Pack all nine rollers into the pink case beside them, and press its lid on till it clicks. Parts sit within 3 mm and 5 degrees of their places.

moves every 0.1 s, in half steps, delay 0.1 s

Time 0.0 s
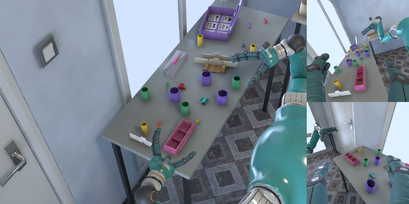C548 R565787544408528472471497596126t500425646i512574647m488574647e639841575 L493792461542508591581542459126t500575645i512426647m488426647e494844365

hold
R500496500 L500496500
R500488500e494492501 L500488500e500496507
R501478498e490482500 L503478500e502488514
R501470498e490474500 L503470500e504478512
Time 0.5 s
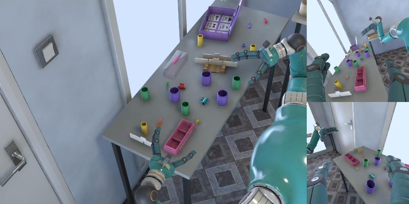C548 R565785544408528472471497596126t500425646i512574647m488574647e638840575 L493790461542508591581542459126t500575645i512426647m488426647e494844366

R503462500e492466501 L500462500e502470511
R502454501502500501500e493456503 L500452500e499462512
R500446500e494446508 L500446500e496456512
R500450500e495450507 L500452500e499458509
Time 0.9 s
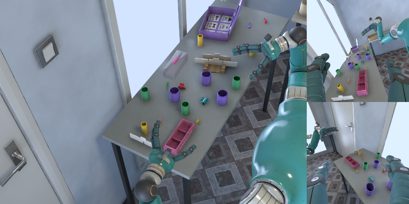C548 R565776543408528472470497595126t500425646i512574647m488574647e636832576 L494780461542508591581542459126t500575645i512426647m488426647e495837369

R500456500e496456502 L500456500502500501500e500460507
R500460500e496462499 L500460500e503464507
R500460500e496462499 L500460500e503462507
R500458500e497460500 L500458500e502460504
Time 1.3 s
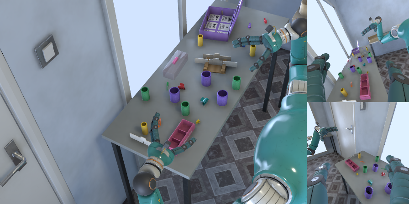C548 R565766543408528472470497595126t500425646i512574647m488574647e635822577 L494770461542507591581543459126t500575645i512426647m488426647e494828370

R500460500e498462499 L500460500e502460504
R500458500e498460499 L500458500e504460505
R500456500e498460499 L501456498e504456505
R501456498e498458499 L501454498499500502500e504456505
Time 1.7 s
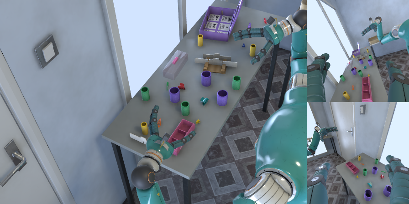C548 R565756543408528472470497595126t500425646i512574647m488574647e635812577 L494760461542507591581543459126t500575645i512426647m488426647e495819372

R501460498e499464494 L500458500e507458505
R503456500500500503500e499460494 L500456500e508456503
R502454501e499460494 L500456500e509456501
R500458500e499460494 L503458500e512456501
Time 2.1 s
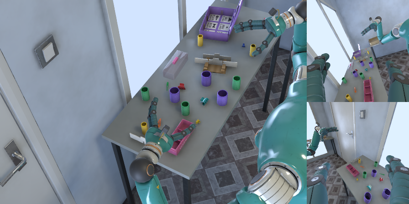C548 R566747543408527472470496595126t500425646i512574647m488574647e634803576 L494751461542508591580543459126t500575645i512426647m488426647e496809373

R501460498e500460493 L503458500502500501500e513456502
R501460498e501460491 L500460500e515458503
R500460500e504460491 L500462500e515456503
R500462500e505462489 L500464500e516456502
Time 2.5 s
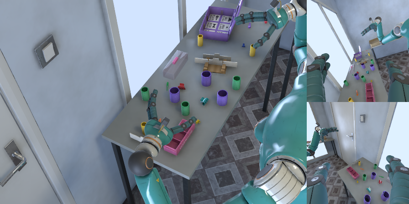C548 R566737543408527472470496595126t500425646i512574647m488574647e634794575 L494741461542507591580544459126t500575645i512426647m488426647e499799373

R500466500e505466486 L499468502e519456501
R499474502e508472481 L497476500498500499500e523460502
R496486502500500497500e509482480 L496488502e525472503
R495498504498500496500e508490489 L496500502498500496500
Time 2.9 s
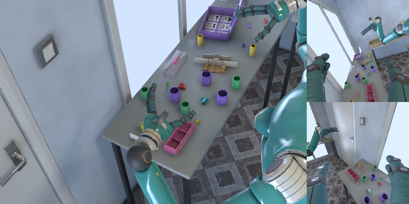C548 R566731543408527472470496595126t500425646i512574647m488574647e636787572 L494735461542507590580543459126t500575645i512426647m488426647e503790374

R496504502e504498498 L496508502
Re500500503
hold
hold
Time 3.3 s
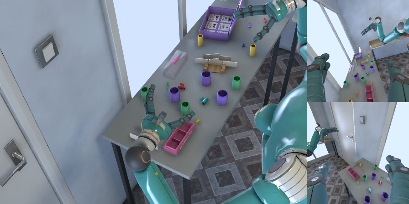C548 R565732544408528472470498595126t500425646i512574647m488574647e637787570 L493736461542508590581541459126t500575645i512426647m488426647e505789374

hold
R500498500 E500510
L500496500 E500536
E501567
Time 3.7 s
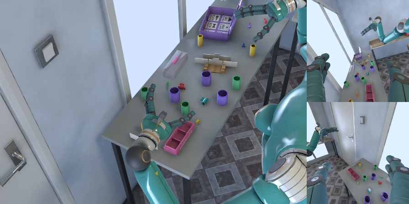C548 R565731544408528472470498595126t500425646i512574647m488574647e637786570 L493736461542508590581542459126t500575645i512426647m488426647e505789374

E501590
E501594
E501576
hold
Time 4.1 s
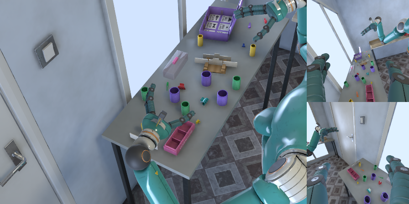C548 R565731544408528472470498595126t500425646i512574647m488574647e637786570 L493736461542508590581542459126t500575645i512426647m488426647e505788374

hold
hold
hold
hold
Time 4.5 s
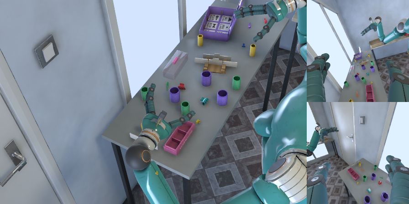C548 R565731544408528472470498595126t500425646i512574647m488574647e637786570 L493736461542508590581542459126t500575645i512426647m488426647e505788374

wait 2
E505501
E526501
E558500
E591500
E613500
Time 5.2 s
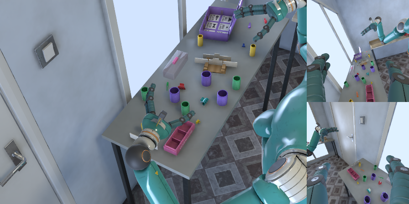C548 R565731544408528472470498595126t500425646i512574647m488574647e637786570 L493736461542508590581542459126t500575645i512426647m488426647e505788374

E618500
E604500
E574500
hold
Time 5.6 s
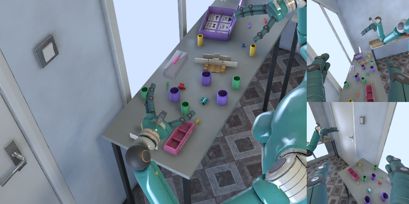C548 R565731544408528472470498595126t500425646i512574647m488574647e637786570 L493736461542508590581542459126t500575645i512426647m488426647e505788374

hold
hold
hold
hold
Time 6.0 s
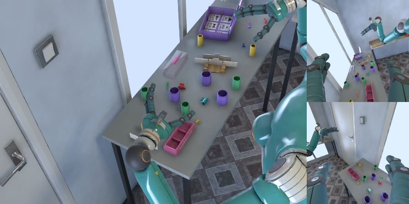C548 R565731544408528472470498595126t500425646i512574647m488574647e637786570 L493736461542508590581542459126t500575645i512426647m488426647e505788374

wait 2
R486516509501504496500t500508500i500492500m500492500 L492520492493492497500t500492500i500509500m500509500
R470536521500508490500t500512500i500488500m500488500 L483542481485486495500t500488500i500512500m500512500
R454554533499512486500t500511500i500489500m500489500 L477556472478480493500t500489500i500511500m500511500
R443566540498516484500t500509499i500490499m500490499 L473564471475476491500t500491499i500511499m500511499
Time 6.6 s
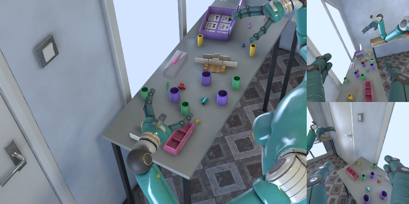C548 R562735546409532475473499596117t500432646i512567647m488567647e637787569 L491740459537512592584538461118t500568646i512434647m488434647e507789370

R438574543497518480500t500507500i500489500m500489500 L473566473473476490500t500493500i500511500m500511500
R437576545497520478500t500506500i500489500m500489500 L473564473473476490500t500494500i500511500m500511500
R437574545499522478500t500506500i500488500m500488500 L475560473473474490500t500494500i500512500m500512500
R437574545499522478500t500507500i500489500m500489500e481494506 L476560475473474490500t500493500i500512500m500512500
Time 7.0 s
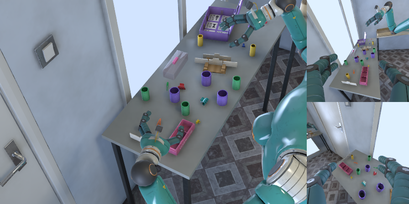C548 R548751555412545485485504599094t500442646i512554647m488554647e638789568 L485754453521528594592525471095t500558646i512447647m488447647e512789358

R437572545499522478500t500507500i500489500m500489500e471492509 L476558475473476492500t500493500i500512500m500512500
R435572546499522476500t500508500i500488500m500488500e467488510 L474558477473476490500t500492500i500512500m500512500
R435572546499522476500t500508500i500488500m500488500e460486511 L476556477473474490500t500491500i500512500m500512500
R435574546499522476500t500509500i500488500m500488500e453488509 L476556477471474490500t500491500i500512500m500512500
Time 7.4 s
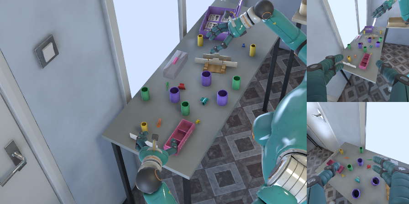C548 R534768566420560498502506600074t500450646i512541647m488541647e632788570 L479768448506546589598513486073t500550646i512460647m488460647e515786350

R437576545497522476500t500509500i500488500m500488500e446492506 L476560477473476490500t500491500i500512500m500512500
R435570546499522478500t500509500i500495500m500495500e439492502 L476554477473476492500t500491500i500505500m500505500
R435574546499520478500t500512500i500494500m500494500e434496497 L477558479473476490500t500488500i500505500m500505500
R435572546499520478500t500512500i500496500m500496500e429494494 L475556479473474492500t500488500i500503500m500503500
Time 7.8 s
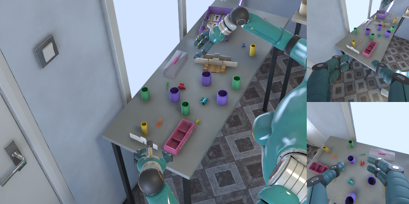C548 R520785576433574509519506598050t500460646i512528647m488528647e620786571 L473781442494563578600505504050t500540646i512473647m488473647e517781344

R434574544499520478500t500512500e424496489 L474560477473474490500t500488500
R432572544499520480500t500507498i500492498m500492498 L474560477473476490500t500494498i500507498m500507498
R435572546498518482500t500504500i500499500m500499500 L474562477473476490500t500497500i500501500m500501500
R438568543498516484500t500502500 L474562477473476492500t500493498i500505499m500505499
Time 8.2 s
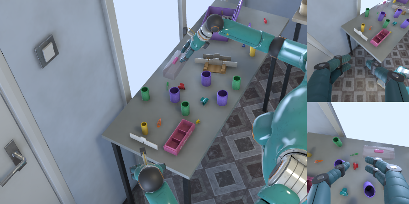C548 R506802586448584516534503594033t500473646i512523647m488523647e604784569 L467795437486578561597500522033t500527646i512476646m488476646e515778344

R450556534499512488500 L472566476473474492500t500486496i500509498m500509498
R465540525500508492500 L471568474473476492500t500499500i500498500m500498500
R482520512 L474558477480482492500i500496501m500496501
R495504503 L480546484487488495500
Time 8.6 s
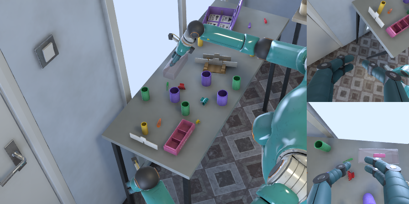C548 R496815594459589520543500591031t500475646i512523647m488523647e590781565 L461809431482589541591500541017t500517643i512483645m488483645e512777347

L492526492t500504501e500512510
L499508496
L500500498
hold
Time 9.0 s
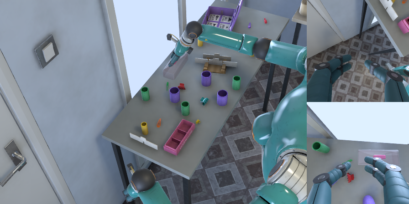C548 R495816594459589520543499590031t500475646i512523647m488523647e589781564 L458816428482592535589500545030t500524645i512477646m488477646e512779349

B501500499
B505496493
B512488482
B520480470
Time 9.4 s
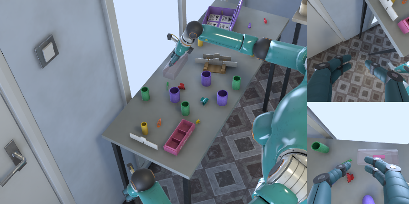C548 R496815596459589520544499590031t500475646i512523647m488523647e590781565 L458816430482592535589500545031t500525645i512477647m488477647e511779350

B527474461
B531469454
B532467451
B531468452
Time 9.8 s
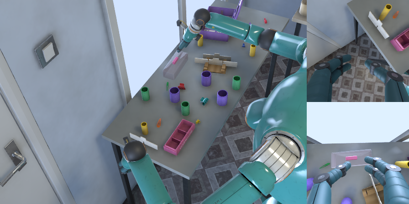C548 R509816622462589525553499585031t500475646i512523647m488523647e599781581 L452816461486592537594500534031t500525645i512477647m488477647e496779376

B528472457
B523478465
B516485476
B508493488
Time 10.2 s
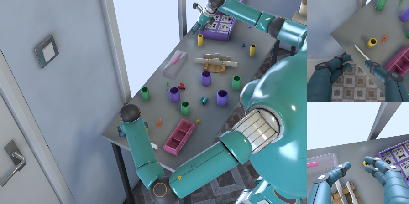C548 R528816651465589529564500577031t500475646i512523647m488523647e612781597 L451816499491592538598500522031t500525645i512477647m488477647e483779408

hold
hold
L499500498500500500500
hold
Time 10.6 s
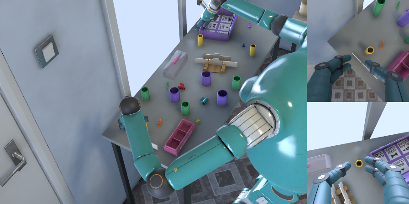C548 R532816654466589530566500575031t500475646i512523647m488523647e614781600 L451816504492592538598500520031t500525645i512477647m488477647e482779413

hold
hold
hold
R502522504 L509504513
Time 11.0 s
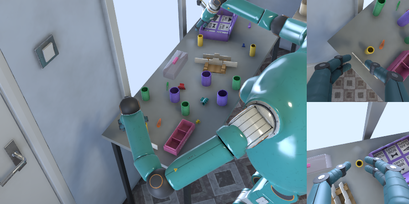C548 R532816654466589530566500575031t500475646i512523647m488523647e614781600 L451816504492592538598500520031t500525645i512477647m488477647e481779413

R502546508 L521508530
R501564506 L534516545
R501564502t500505500i500495500m500495500 L539520554
R500556500 L533524544
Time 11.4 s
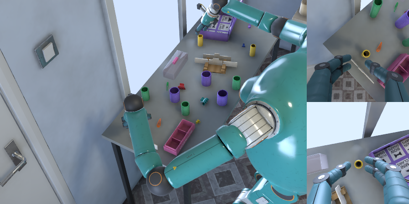C548 R532824655466589530566500575031t500475646i512523647m488523647e614783598 L455818510492592538598500520031t500525645i512477647m488477647e481781418

R499540498t500505500i500494500m500494500 L519522526502502499500
R499522498t500505500i500494500m500494500 L508516510
Rt500505500i500494500m500494500
Rt500502499i500498499m500498499
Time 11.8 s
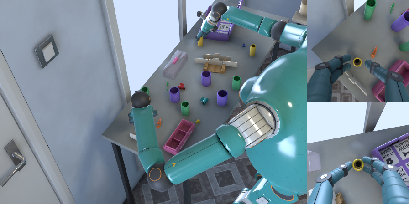C548 R532833655466589530566499575021t500480646i512518647m488518647e614786597 L460822517493592539598500519031t500525645i512477647m488477647e482785423

Rt500507497i500496498m500496498
Rt500511496i500493497m500493497
R500498500t500512496i500492497m500492497
R500476500i500491497m500491497
R501452497e501490506
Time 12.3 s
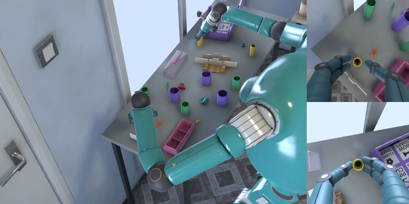C548 R532833655466589530566499575018t500482645i512517647m488517647e614786597 L460822516493592539598500519031t500525645i512477647m488477647e482785422

R496432480500494500500
R491426455500486500500
R484442429500484500500
R480468409500482500500
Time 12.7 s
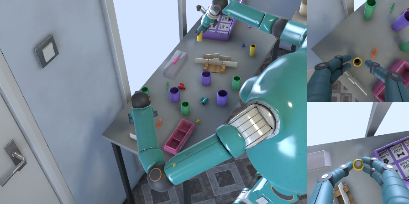C548 R531820650464589529562499579018t500482645i512517647m488517647e616784599 L460822516493592539598500519031t500525645i512477647m488477647e482785422

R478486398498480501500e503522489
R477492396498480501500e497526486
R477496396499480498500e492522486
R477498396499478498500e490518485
